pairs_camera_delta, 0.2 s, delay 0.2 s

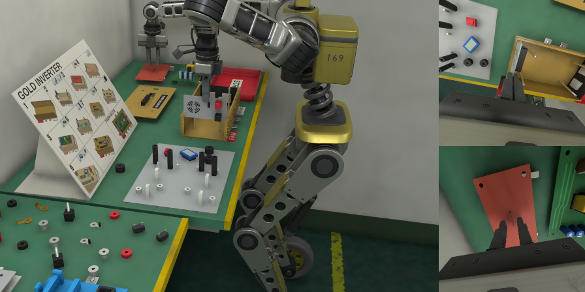R -264 -334 1971, -4 88 48, 100 7 -6, 23. L -40 -147 1466, -3 88 48, 17 -47 87, 1. Base. Camera 710, 3 -88 -48

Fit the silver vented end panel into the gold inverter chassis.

R: position x=+0 y=+9 z=+5 rotation rx=-0.2 ry=-0.1 rz=+0.0 | L: position x=+0 y=+8 z=+4 rotation rx=+0.0 ry=-0.1 rz=+0.1 grip=-1 | base forward=+0 left=+0 turn_left=+0.0
